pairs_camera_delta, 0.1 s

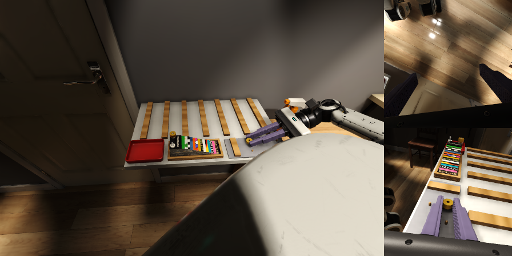R 219 44 561, -89 39 23, -14 -71 69, 20. L -404 130 157, 0 70 72, -76 47 -45, 128. Base. Head -40 46. Camera 458, 0 -70 -72

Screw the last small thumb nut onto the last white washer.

R: position x=+0 y=+0 z=+0 rotation rx=+0.0 ry=+0.1 rz=-0.1 grip=+11 | L: position x=+0 y=+0 z=+0
